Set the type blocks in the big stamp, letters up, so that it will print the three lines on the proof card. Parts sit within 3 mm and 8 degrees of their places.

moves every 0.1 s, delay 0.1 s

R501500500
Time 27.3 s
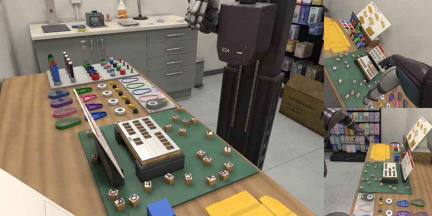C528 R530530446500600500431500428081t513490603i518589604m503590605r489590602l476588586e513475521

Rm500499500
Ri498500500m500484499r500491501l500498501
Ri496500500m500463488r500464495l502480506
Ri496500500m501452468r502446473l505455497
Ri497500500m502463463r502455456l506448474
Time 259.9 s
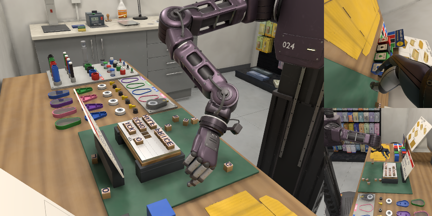C528 R518602365449586500500500400014t512520604i513558606m505536563r492534556l482533550e507530437

R529493503501501492500
R519496502501501495500t501501501
R511497501500501497500
R506499500
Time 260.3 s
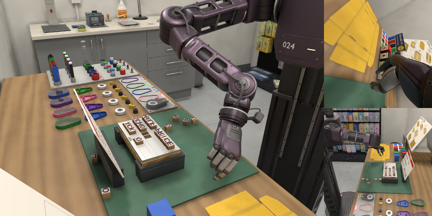C528 R529599366459591501498500400014t512521604i512558606m505536563r492534556l482533550e507531436

hold
hold
hold
R501496500
R501489500e500488499
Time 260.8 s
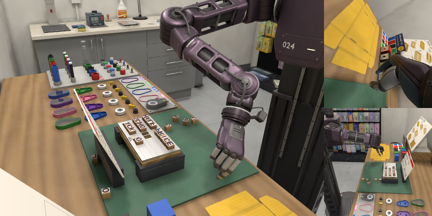C528 R530599366459591501498500400013t513522605i512558606m505536563r492534556l482533550e507531436

R501483500e500481499
R502483500e500481499
R502489500e500488500
hold
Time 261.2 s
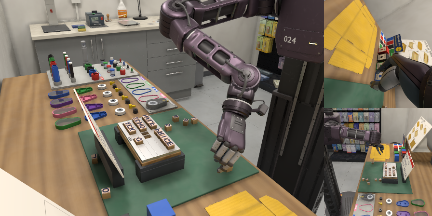C528 R530593367459591501498500400013t513522605i512558606m505536563r492534556l482533550e507524436

hold
hold
hold
hold
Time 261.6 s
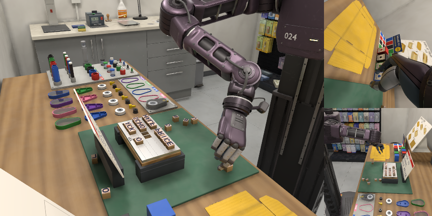C528 R530593367459591501498500400013t513522605i512558606m505536563r492534556l482533550e507524436

B503499500
B511497500
B522493500
B534489500
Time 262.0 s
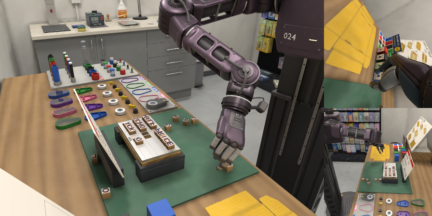C528 R527592365459591501498500400013t513522605i512558606m505536563r492534556l482533550e503524434

B544486500
B551484500
B556482500
B560481500
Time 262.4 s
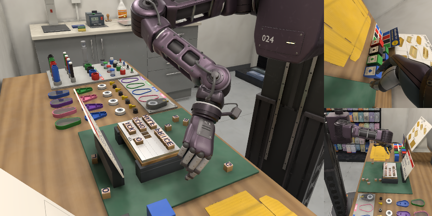C528 R505593357459591501498500400013t513522605i512558606m505536563r492534556l482533550e482524426

B560481500
B558481499
B554483499
B547485500
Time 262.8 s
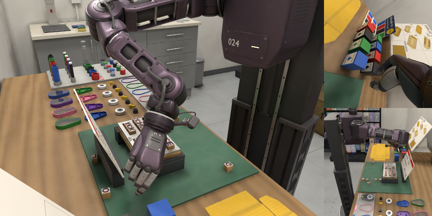C528 R479593347459591501497500400013t513522605i512558606m505536563r492534556l482533550e457524416

B538488500
B528491500
B517495500
hold
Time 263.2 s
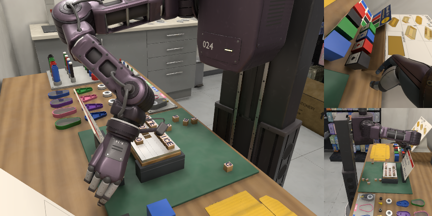C528 R467593342459591501497500400013t513522605i512558606m505536563r492534556l482533550e444524411

hold
hold
hold
hold
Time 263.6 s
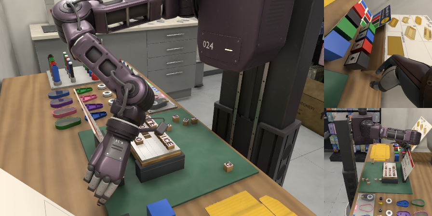C528 R468592342459591501498500400013t513522605i512558606m505536563r492534556l482533550e445524411

hold
hold
hold
R500493502501498496500
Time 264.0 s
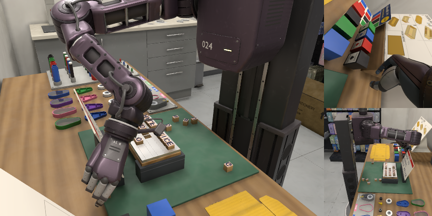C528 R467593342459591501497500400013t513522605i512558606m505536563r492534556l482533550e444524411

R498485503502496491500
R496478505503494486500
R496477506504493483500
R496481507504493482500
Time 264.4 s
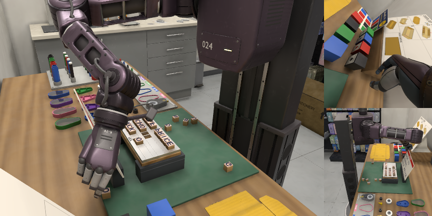C528 R466586344475597502505504400013t513522605i512558606m505536563r492534556l482533550e441516418

R496488507504494483500
R495498509505494483500
R494507510506493482500
R492515512507493481500
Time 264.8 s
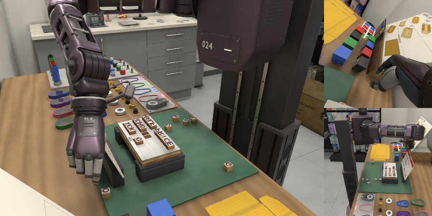C528 R464585348499600507516508402013t513522605i512558606m505536563r492534556l482533550e439509423

R490522513508494480500
R488531517510493477500
R488538520512491474500
R489539521513491473500
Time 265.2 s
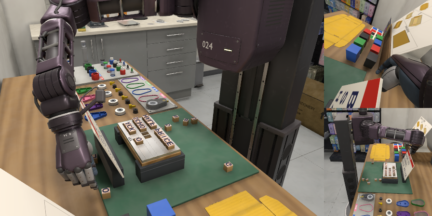C528 R460596355527594522528514405013t513522605i512558606m505536563r492534556l482533550e440523426

R492536518512492476500
R495528514510494482500
R498521511507496488500
R500513507504498494500
